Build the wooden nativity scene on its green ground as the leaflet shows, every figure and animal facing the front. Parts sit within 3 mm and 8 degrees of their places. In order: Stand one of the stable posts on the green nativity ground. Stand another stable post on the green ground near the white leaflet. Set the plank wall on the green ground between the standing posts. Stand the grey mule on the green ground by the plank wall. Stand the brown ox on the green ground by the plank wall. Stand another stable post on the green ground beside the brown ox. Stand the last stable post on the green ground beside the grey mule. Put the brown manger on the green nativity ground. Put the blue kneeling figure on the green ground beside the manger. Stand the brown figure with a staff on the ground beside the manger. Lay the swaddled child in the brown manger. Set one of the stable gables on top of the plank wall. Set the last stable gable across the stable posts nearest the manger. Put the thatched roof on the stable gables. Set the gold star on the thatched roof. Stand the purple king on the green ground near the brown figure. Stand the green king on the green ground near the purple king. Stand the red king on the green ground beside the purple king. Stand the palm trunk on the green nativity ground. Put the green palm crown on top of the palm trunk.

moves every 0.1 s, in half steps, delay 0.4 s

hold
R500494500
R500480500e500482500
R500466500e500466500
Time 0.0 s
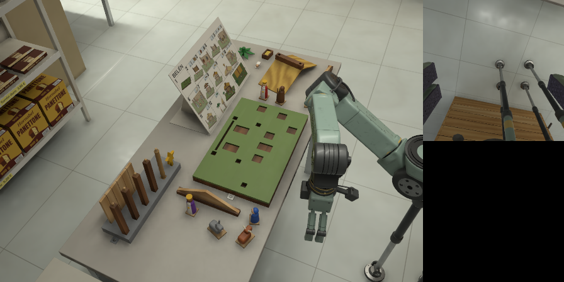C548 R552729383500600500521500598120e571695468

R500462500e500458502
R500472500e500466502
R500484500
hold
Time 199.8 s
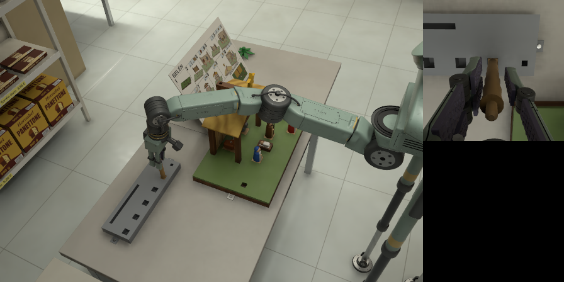C548 R437755460484598508544500590023e534710474

hold
hold
hold
R500476500
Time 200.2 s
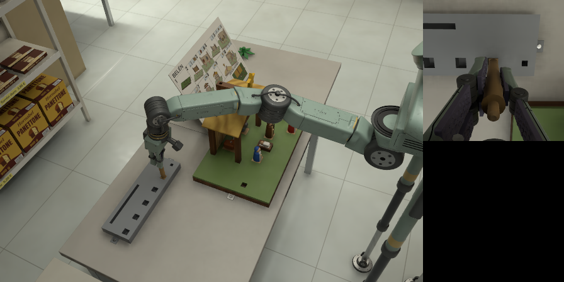C548 R437755460484598508544500590016e534710474

R502452498
R504444496
R512450490502502498500
R529452473508502494500
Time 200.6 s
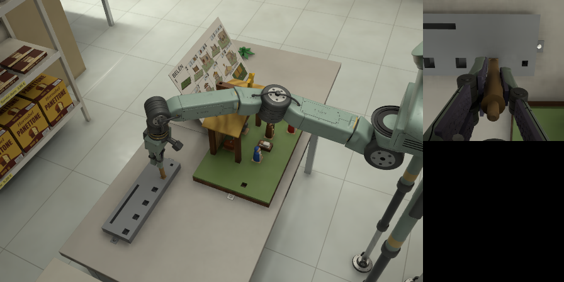C548 R437755460484598507544500590015e534710474

R552450454512500490500
R576454447512500490500
R594462451510502490500
R607476460508502494500
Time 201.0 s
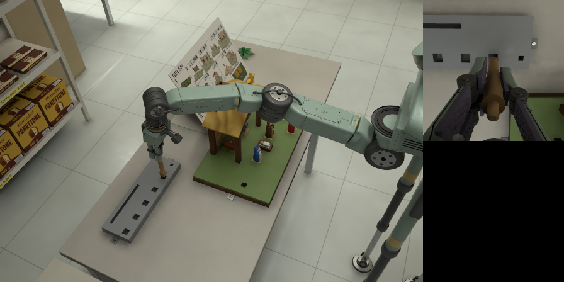C548 R438744459485599508544500590015e534705470

R613486468
R617500482
R620512492496500500500
R614524500494500502500
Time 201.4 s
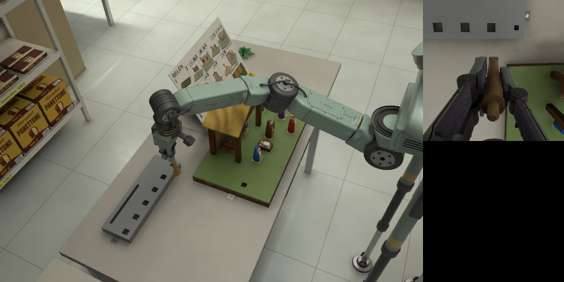C548 R453735448491598516544489589015e538697475

R612534506492500502500
R607540512488500504500
R601542514486500505500
R583536513488500502500
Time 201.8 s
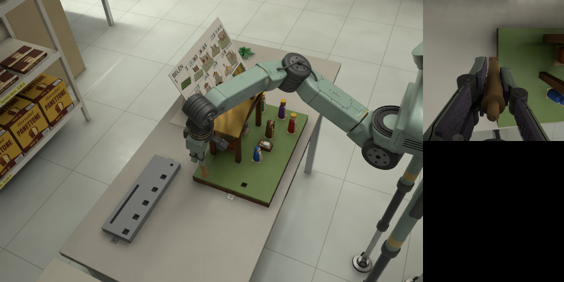C548 R478734444490598518544488589015e550692491

R556526508492500500500
R530516503
R510504502498500500500
hold
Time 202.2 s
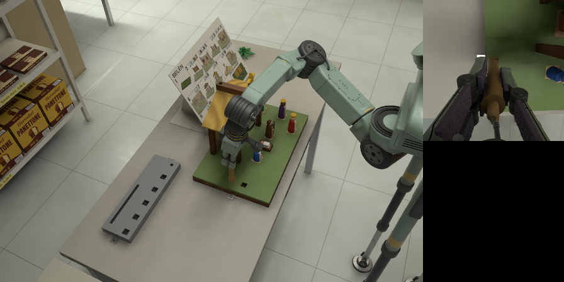C548 R501742446485598512544496590015e565695509

hold
R500508500
R498516500
R498520500
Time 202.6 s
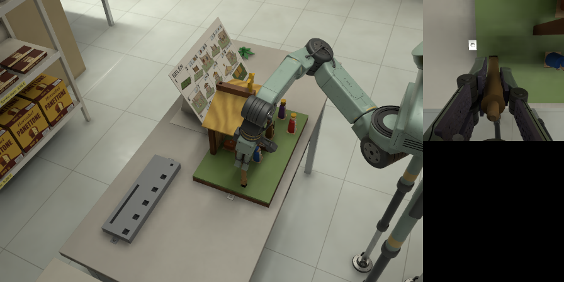C548 R509746447484598508544500590015e571698514

R500518500
R500520500500498500500
R500522500
R500520500
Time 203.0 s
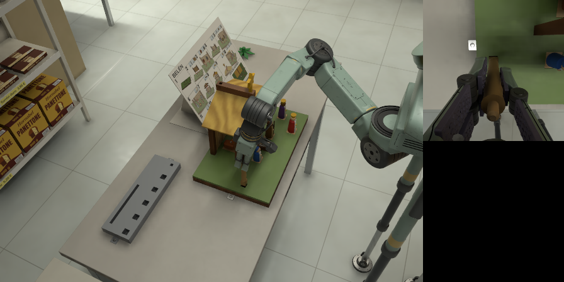C548 R509747447484598508544500590015e571698515

R500518500
hold
R500504500
hold
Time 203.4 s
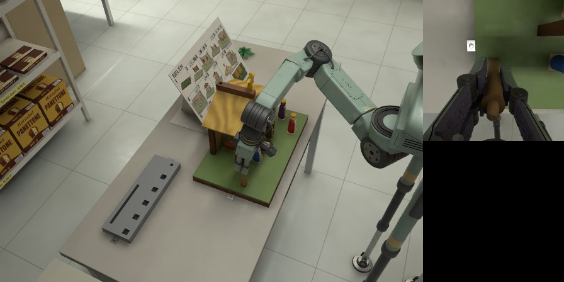C548 R508752447485598508544500590015e570700515

hold
R500504500500500500516
hold
hold
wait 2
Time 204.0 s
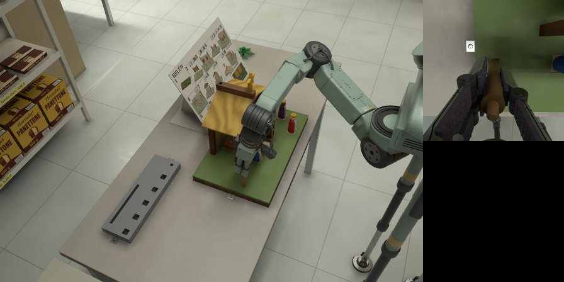C548 R509754447484598508544500590015e570701516

hold
hold
hold
R502476500
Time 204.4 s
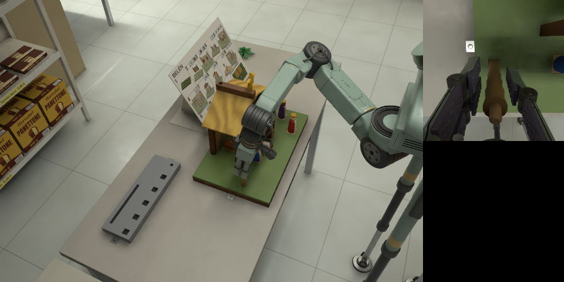C548 R509754447484598508543500590031e570701516

R504450498
R504436498
R502432500500502500500
R496422504498504500500
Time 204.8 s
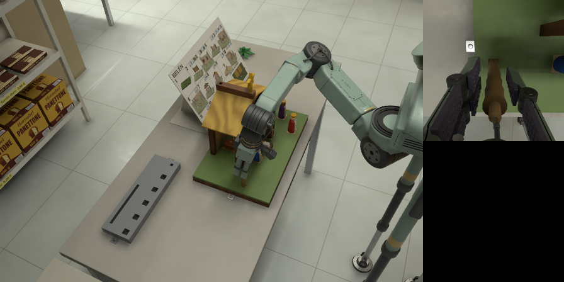C548 R509754447484598508544500590031e570701516

R492414510498504502500
R485406525498508504500
R479404541498510504508
R476414563498512504500
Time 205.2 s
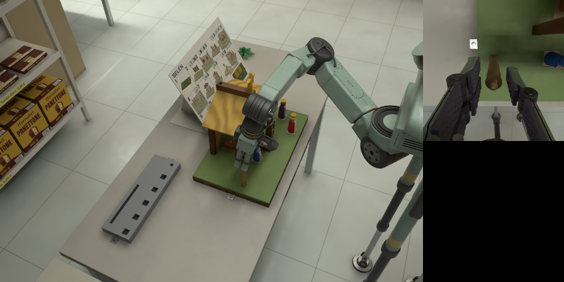C548 R509742447484598508544500590031e572696514

R477426585498514506500
R482442603500514506500
R486454613502514504500
R492466618502514504500
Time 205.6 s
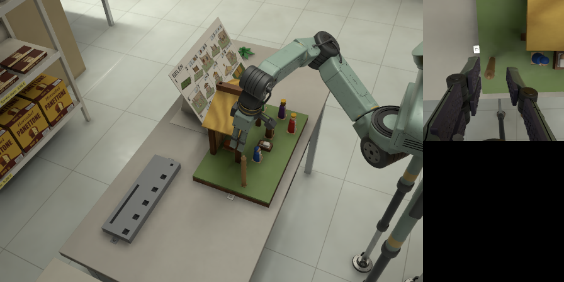C548 R506722452482598507549503587033e574689512

R496474622502514504500
R500484624502514502500
R504494624504514502500
R510508624504516502500
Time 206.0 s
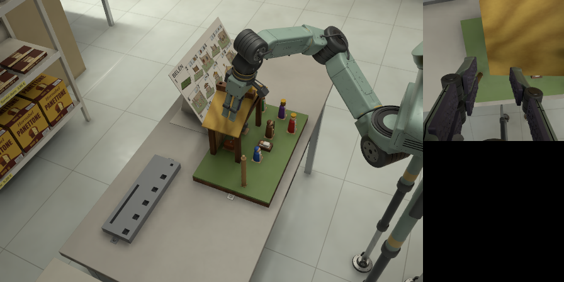C548 R502708472480598508557505582039e582687515

R516518619504516500500
R518530617504516500500
R520542615506518500500
R522552609506518498500
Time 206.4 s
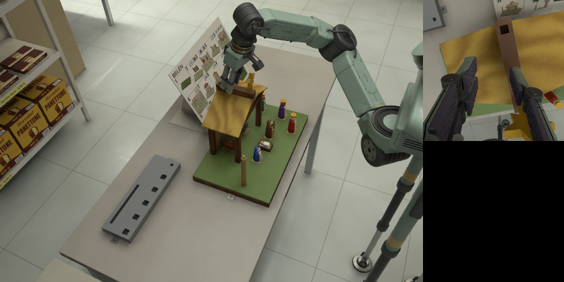C548 R502704499479597511565506576039e590689519

R520560603506516498500
R520570603506518498500
R518574597506516498500
R517576591506516498500
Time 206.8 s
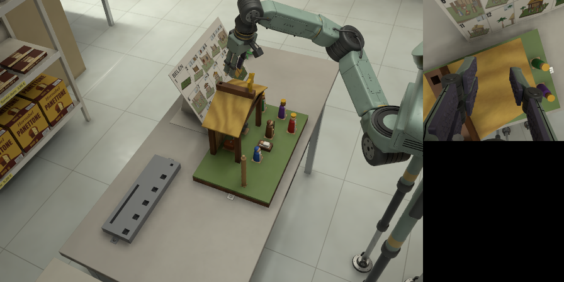C548 R506710525480597516574504567039e598694524

R517578587506514498500
R512562568506512500500
R510546548504508500500
R505524524502504500500
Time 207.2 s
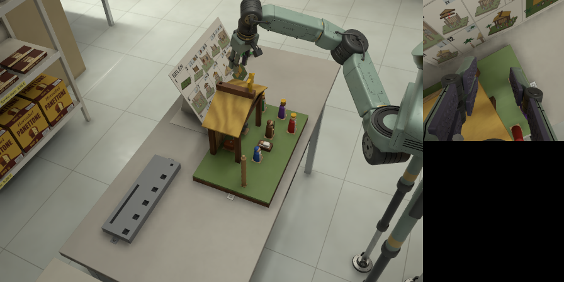C548 R510722544484597521581501559039e603701528

hold
R500498500
hold
hold
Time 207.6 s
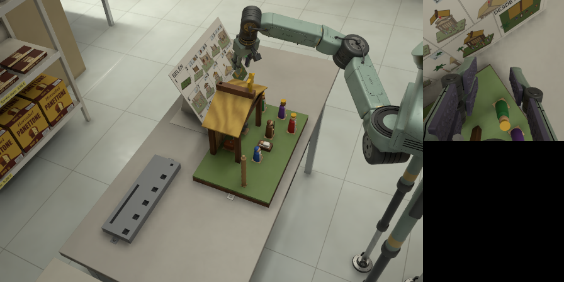C548 R514738562488596526587498550039e606707530

hold
R498500498
hold
hold
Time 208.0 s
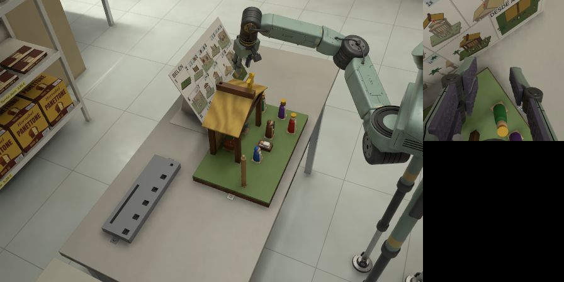C548 R514739563488596526587497549039e606707530

hold
B501498500
B503493500
B505485500
B507477500
B510471500
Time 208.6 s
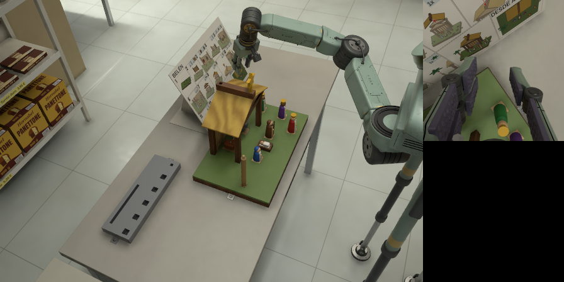C548 R514739563488596526587497549039e606707530

B512466501
B513463501
B513461501
B513462500
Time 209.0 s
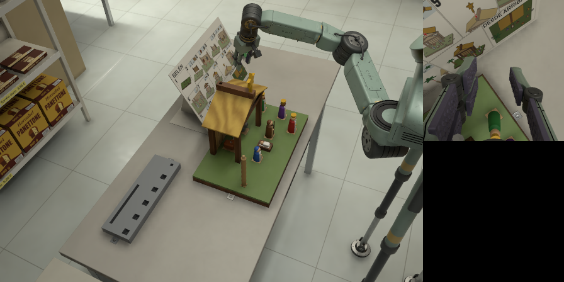C548 R515739571488596526587497549039e607707536

B513464500
B511468500
B509474500
B506481500
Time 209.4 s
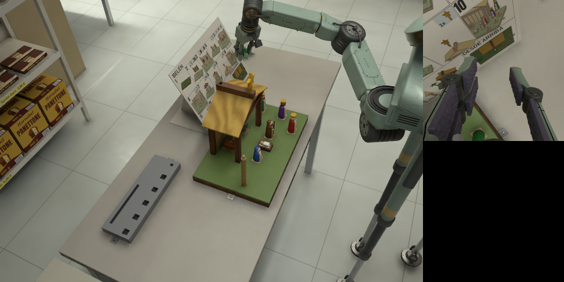C548 R517739587488596526587497550039e609707553

B504489500
hold
hold
hold
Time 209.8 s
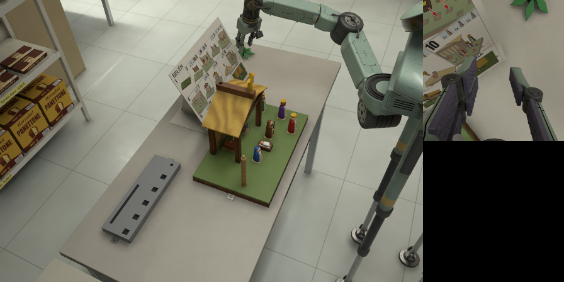C548 R519739601488596526587498550039e611707567

hold
hold
hold
R507508520500504500500
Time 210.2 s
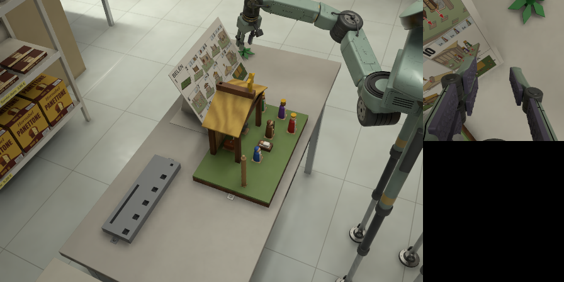C548 R519739602488596526587497550039e611707570

R516518543502506502500
R518530567502510502500
R517540583502512504500
R507550592502514504500
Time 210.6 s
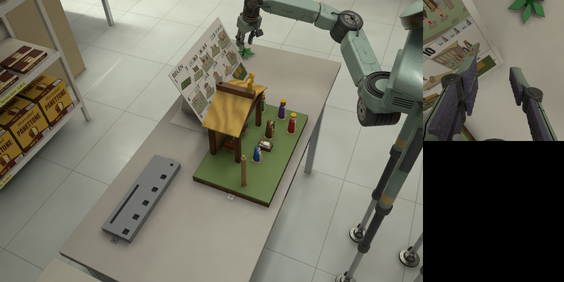C548 R519739603488596526587497549039e611707570

R502558598504514504500
R493558590504512504500
R493556584504512502500
R495546570504510502500
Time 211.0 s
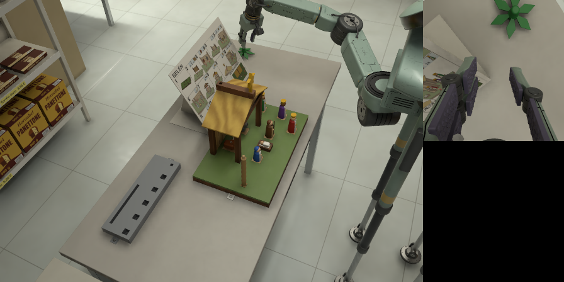C548 R523746618488595528591499542039e612710571

R496534552504508502500
R497516526
hold
hold
